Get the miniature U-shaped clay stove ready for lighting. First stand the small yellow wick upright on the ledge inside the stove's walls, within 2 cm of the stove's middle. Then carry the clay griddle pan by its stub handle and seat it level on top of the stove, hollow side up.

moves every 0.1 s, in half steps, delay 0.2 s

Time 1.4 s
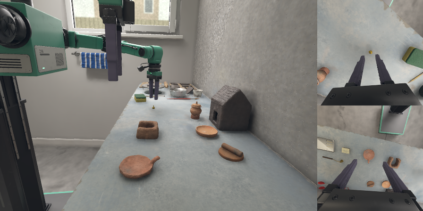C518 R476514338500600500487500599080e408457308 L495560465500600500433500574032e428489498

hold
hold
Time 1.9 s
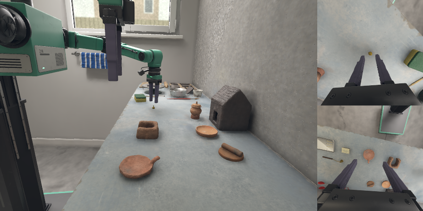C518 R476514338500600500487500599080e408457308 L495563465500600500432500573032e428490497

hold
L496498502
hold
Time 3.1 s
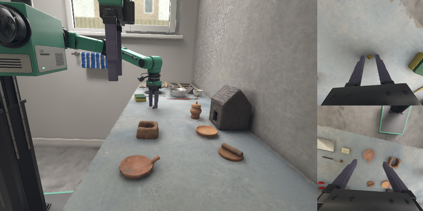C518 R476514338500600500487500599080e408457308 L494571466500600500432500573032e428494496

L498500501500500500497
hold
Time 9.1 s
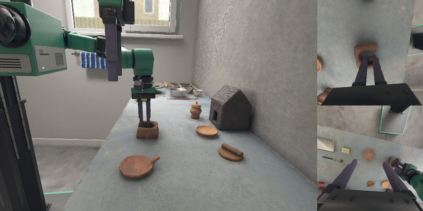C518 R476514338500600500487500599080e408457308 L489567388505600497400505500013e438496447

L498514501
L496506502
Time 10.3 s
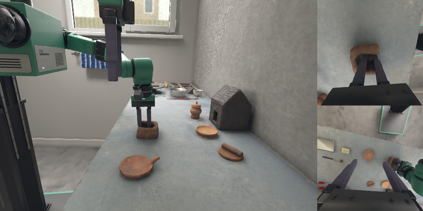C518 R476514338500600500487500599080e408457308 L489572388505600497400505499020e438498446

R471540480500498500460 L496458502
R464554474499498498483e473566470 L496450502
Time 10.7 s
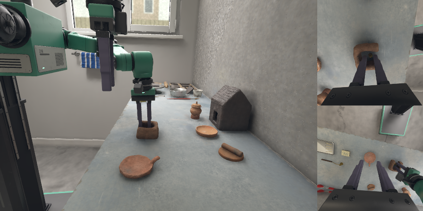C518 R470525333500600501486499599037e403468302 L489562388506600497400505499020e439494448

R490584483498494501500e492506497 L487418530
R521582497498494501500 L478426554
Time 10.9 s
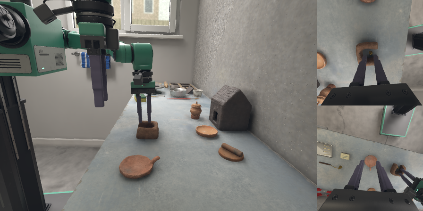C518 R468532331500600500484500599037e400468301 L488556389506600497400506499020e440490451

R543566507500494500500 L476446564
R544540509e546662510 L481472555
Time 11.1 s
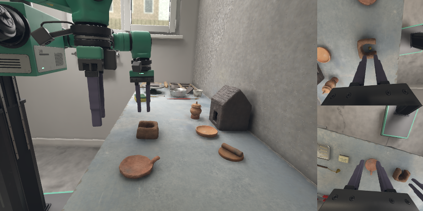C518 R470541330500600500481500598037e402474300 L486547394506600497400506499020e441486458

R540522511e545626526 L482484543
R540514515497498499500e547580531 L480488542
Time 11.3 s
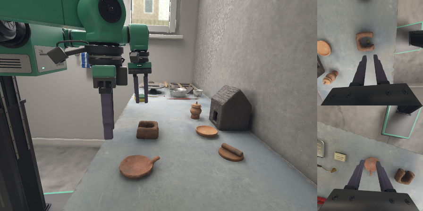C518 R476546331499600501480499598037e407492301 L484544400506600496400506499020e441485466

R544514520 L478486549
R563522528499498498500 L473480567
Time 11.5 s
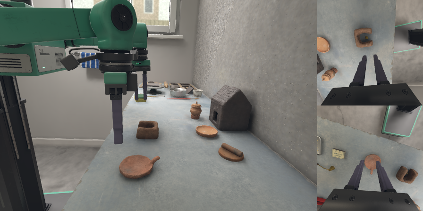C518 R480548333500600501479499598037e412501304 L482543404506600497400506499020e440484471

R578532533499496498500e571536556 L467474583e475486577
R573538531497494499500e562520551 L467474592e466484581
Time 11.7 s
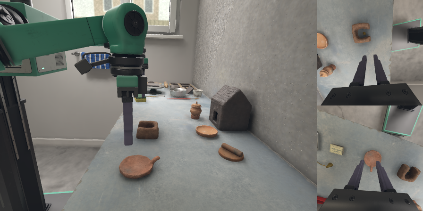C518 R489551336499600501478499598037e419507310 L479540413506600496400506499020e438484478

R555540524 L464474591
R530534513 L465474584
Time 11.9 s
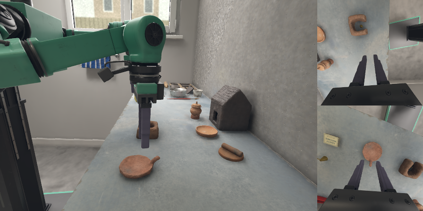C518 R497556340499600500476500597037e426509315 L476537423506600496400506499020e434482487

R511524504501500497500 L469476573
L475484555
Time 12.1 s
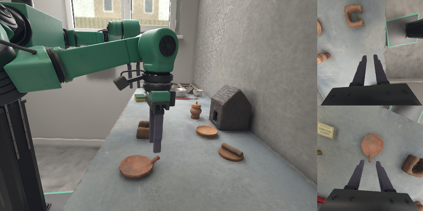C518 R500559341499600499476500597037e429511319 L473535430506600496400506499020e429481495

L484490533
R500500500 L492494517
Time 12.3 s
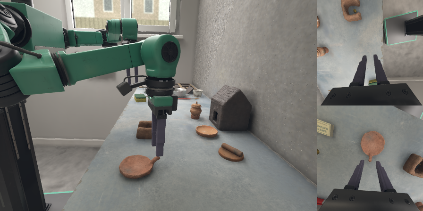C518 R500560341500600500475500597037e429511319 L470533437506600496400506499020e425481501

R500500500
hold
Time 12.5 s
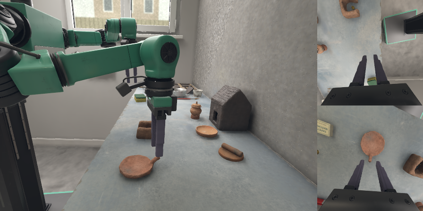C518 R500560341500600500475500597037e429511319 L469532439506600497400506499020e424481502

hold
hold
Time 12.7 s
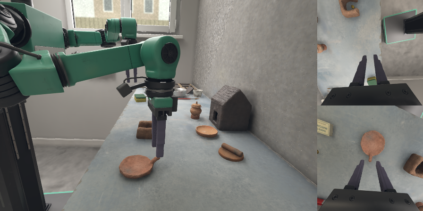C518 R500560341500600500475500597037e429511319 L470533439505600497400505499020e424481502

hold
R496496502 L498500501
hold
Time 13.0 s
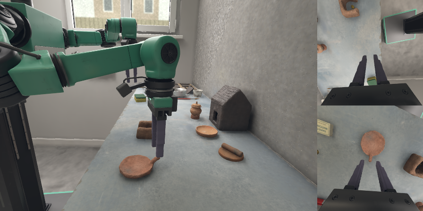C518 R500560341500600500476500597037e429511319 L469532438505600497400505499020e424481502

hold
R496498502
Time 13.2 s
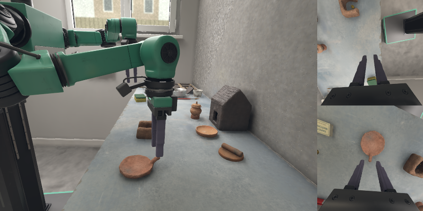C518 R500560341500600500476500597037e429511319 L470533438505600497400505499020e424481502

R496506502
R496518502
R498530501
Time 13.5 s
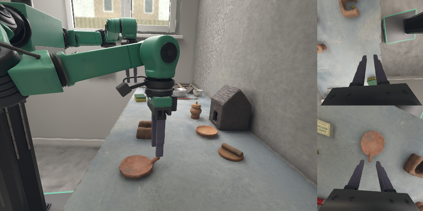C518 R500560341500600500476500597037e429512319 L470533438505600497400505499020e424481502

R498534501
R498528501
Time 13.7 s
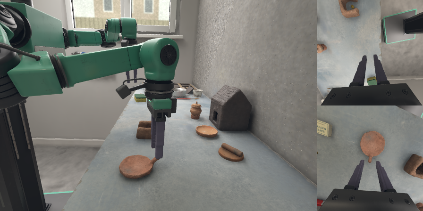C518 R500564341500600500476500597037e429513319 L470533438505600497400505499020e424481502

R496520502
R496510502
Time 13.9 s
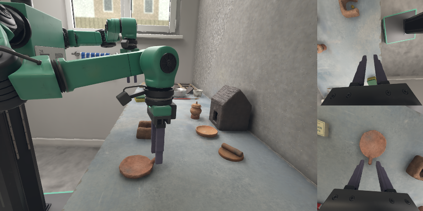C518 R500567341500600500476500597037e428514319 L470533438505600497400505499020e424481502

R498502501
hold
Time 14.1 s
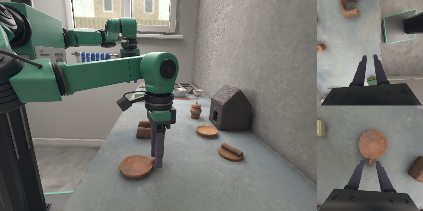C518 R500569341500600500475500597037e428514320 L470533438505600497400505499020e424481502

hold
R497498499500500500464
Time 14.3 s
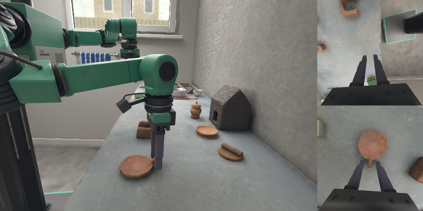C518 R500569341500600500476500597037e428514320 L470533438505600497400505499020e424481502

hold
L497498499
R498498501
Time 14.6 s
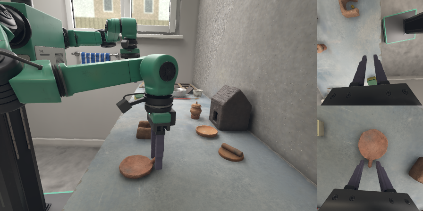C518 R500569341500600500476500597013e428514320 L470533438505600497400505499020e424481502

hold
hold
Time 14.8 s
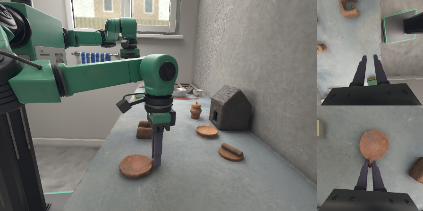C518 R500569341500600500476500597011e428514320 L469533438505600497400505499020e424481502

R498484501
R498468501
R497446503
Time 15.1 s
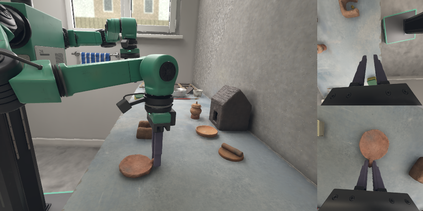C518 R500569341500600500475500597011e428514319 L470533438505600497400505499020e424481502

R496430511
R499436538
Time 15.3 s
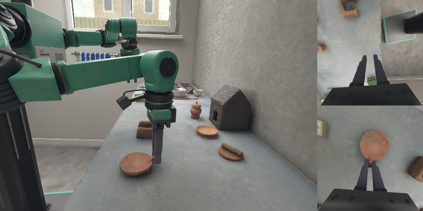C518 R500563341500600500475500597011e428512319 L470533438505600497400505499020e424481502

R504454566e531488525
R506476587e535490533 L499500503
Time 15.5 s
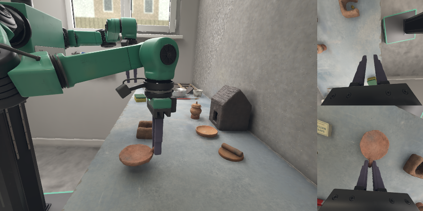C518 R500557342500600500476500597011e430511320 L470533438505600497400505499020e424481502

R507492593e536498541
R506498596e537494543
